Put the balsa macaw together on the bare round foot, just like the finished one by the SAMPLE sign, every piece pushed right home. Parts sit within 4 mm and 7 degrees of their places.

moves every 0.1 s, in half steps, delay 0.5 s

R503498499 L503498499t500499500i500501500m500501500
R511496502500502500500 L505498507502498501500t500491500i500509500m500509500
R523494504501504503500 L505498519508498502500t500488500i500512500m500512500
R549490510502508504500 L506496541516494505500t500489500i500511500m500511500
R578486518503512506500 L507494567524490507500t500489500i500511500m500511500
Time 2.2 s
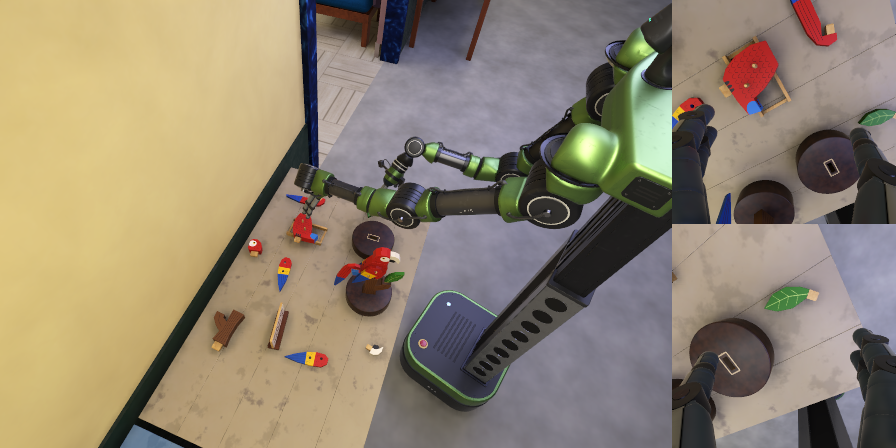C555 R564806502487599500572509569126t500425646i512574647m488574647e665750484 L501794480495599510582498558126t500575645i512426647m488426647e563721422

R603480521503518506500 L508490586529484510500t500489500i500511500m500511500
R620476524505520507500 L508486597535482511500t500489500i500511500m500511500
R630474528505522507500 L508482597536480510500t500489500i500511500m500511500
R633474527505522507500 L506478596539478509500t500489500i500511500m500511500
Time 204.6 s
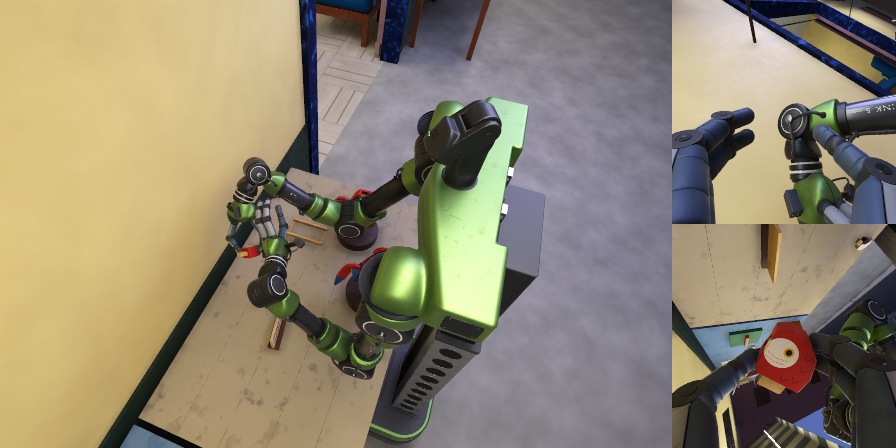C555 R447759409520563425597475505047t500468645i512531646m488532646e525765442 L467718416485462591538583541057t500538645i512463647m488463647e530781335

hold
hold
hold
hold
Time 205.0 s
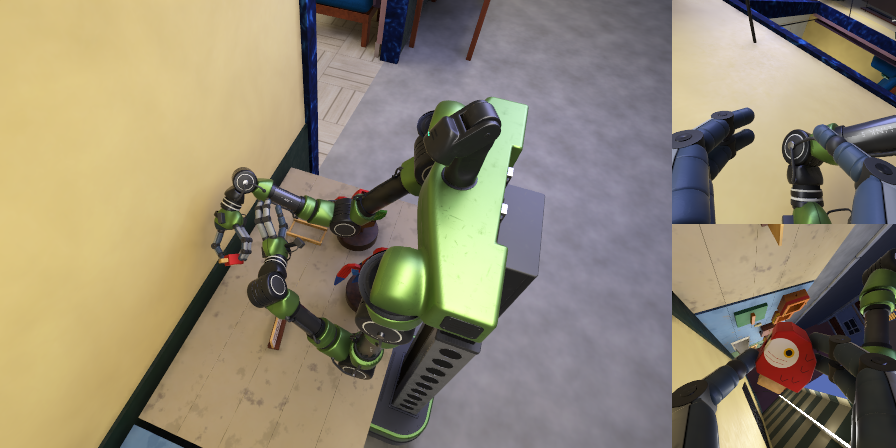C555 R434760402516544412593463498047t500468645i512531646m488532646e521763442 L467718416485462591538583541057t500538645i512463647m488463647e530781335

hold
R504496500 L502496501
R504484500e499484502 L503484502e497484501
R503468499e499466502 L504466500e497466501
R502448501e497450501 L504448500e496452502
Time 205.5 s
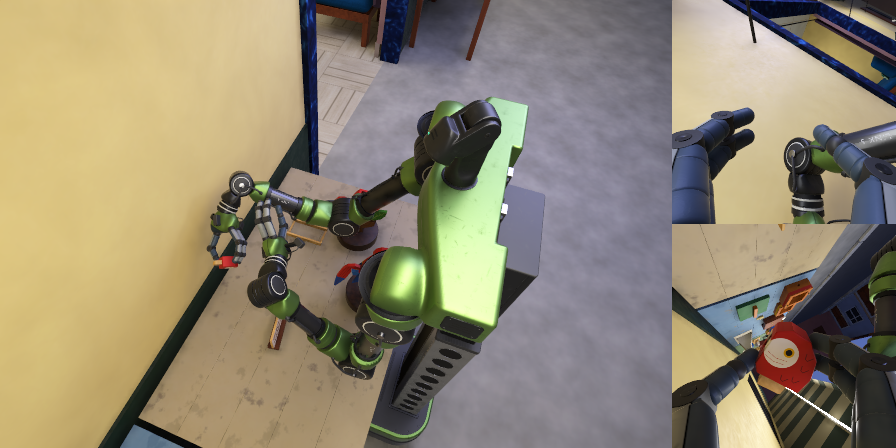C555 R431761401513540410592460496047t500468645i512531646m488532646e520762441 L467718416485462591538583541057t500538645i512463647m488463647e530781335

R503436499e495444501 L503436499e488446505
R504436500e495444501 L503438499e491446504
R503440499e497444501 L503442499e494446503
R503446499e497446501 L503446499e497446501
R503446499e497446501 L503446499e497448501
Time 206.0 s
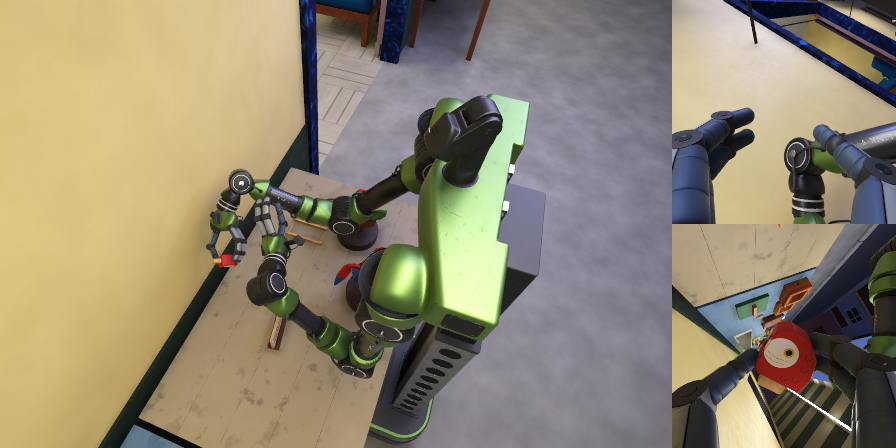C555 R431759401513540410592460496047t500468645i512531646m488532646e520760441 L467715417485462591538583541057t500538645i512463647m488463647e529779336

R503448499e499448502 L504448500e497448501
R502450501e499448502 L504450500e499448502
R502458501e502450501 L504458500e505450499
R503472502e502462501 L503472499e506460497
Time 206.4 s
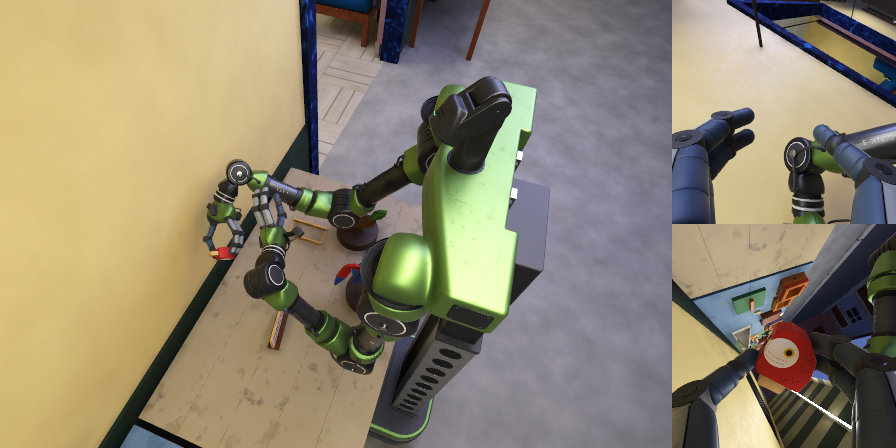C555 R431747401513541410592460496047t500468645i512531646m488532646e520751441 L467704417485462591538583541057t500538645i512463647m488463647e528770336

hold
hold
hold
L502498501
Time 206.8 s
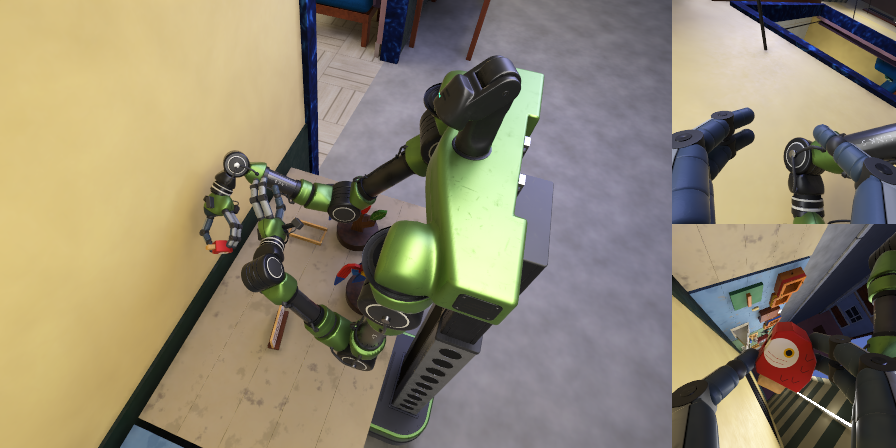C555 R431738401513541410592460496047t500468645i512531646m488532646e520742441 L467695417485462591538583541057t500538645i512463647m488463647e529761336

B498498500
B492492500
B485485500
B478477500
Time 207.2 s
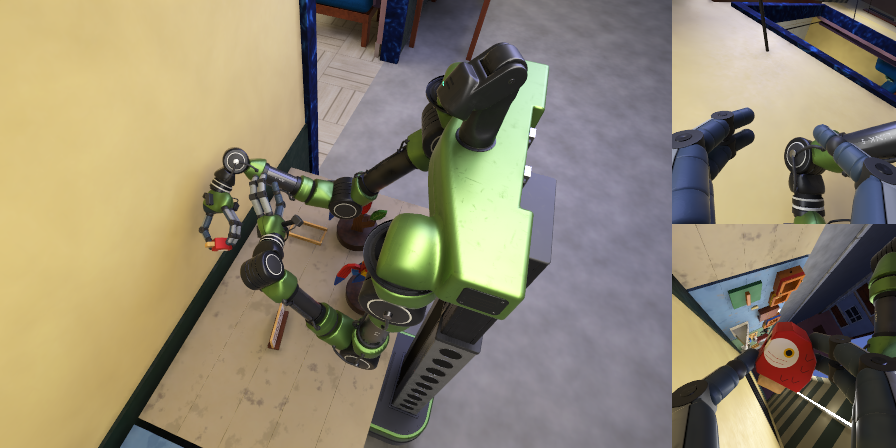C555 R431736401513540410592460496047t500468645i512531646m488532646e520737441 L467693416485462591538583541057t500538645i512463647m488463647e530756335

B472470500
R511494504 B466464500
B461460501
B457456501
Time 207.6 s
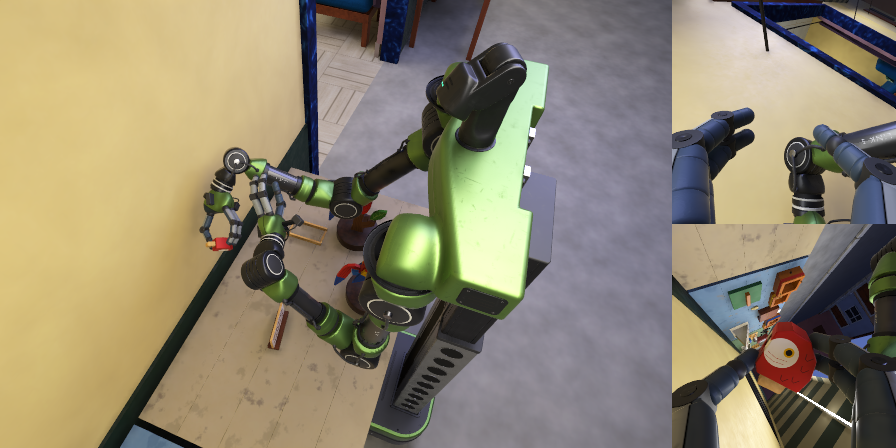C555 R432737401514541410592460496047t500468645i512531646m488532646e522737442 L468693417485461591538583541057t500538645i512463647m488463647e531756336

B454452501
B452450500
B451450500
B451450500
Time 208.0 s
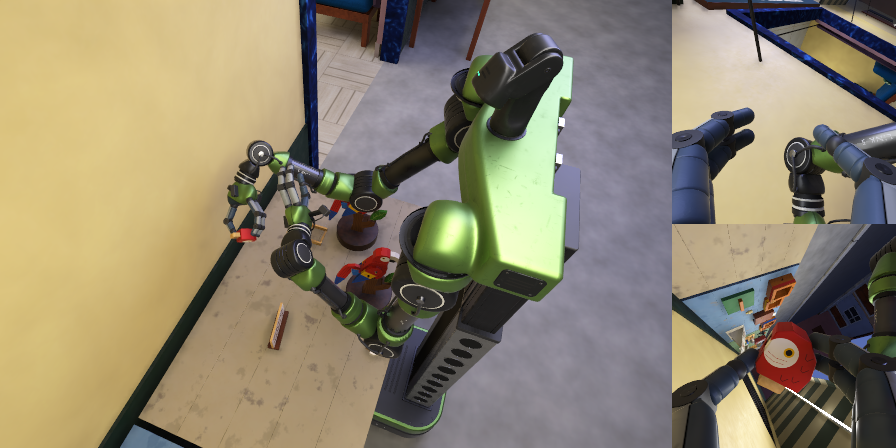C555 R450736410513541410592460496047t500468645i512531646m488532646e537738449 L487693426485462591538583541057t500538645i512463647m488463647e546756343

B452451501
B455453501
B459457500
B463462500
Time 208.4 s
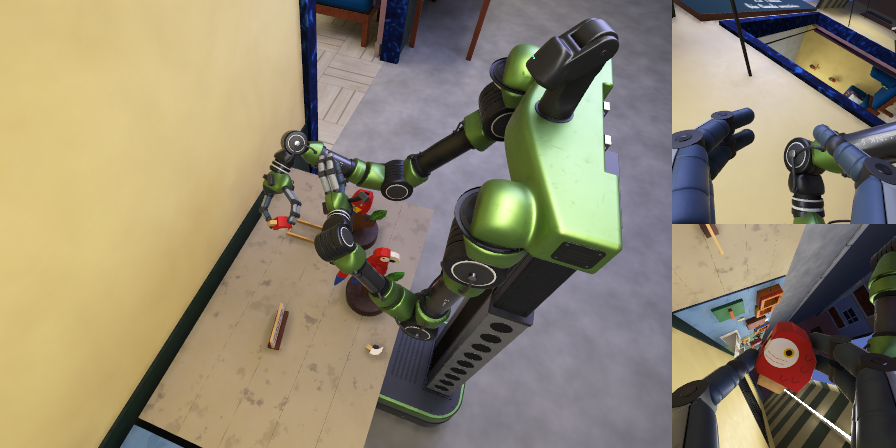C555 R475736421514541410592460496047t500468645i512531646m488532646e561737461 L511693437485461591538583541057t500538645i512463647m488463647e571756355

B468468500
B475474500
B481480500
B488487501
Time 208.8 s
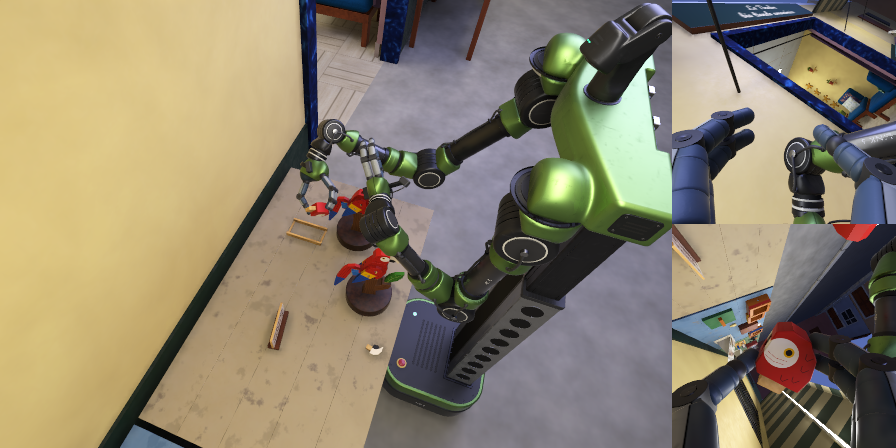C555 R499736432514540410592460496047t500468645i512531646m488532646e587737473 L535692448485462591537583541057t500538645i512463647m488463647e597756367

B495494500
B499493500
B500484500
B499472501
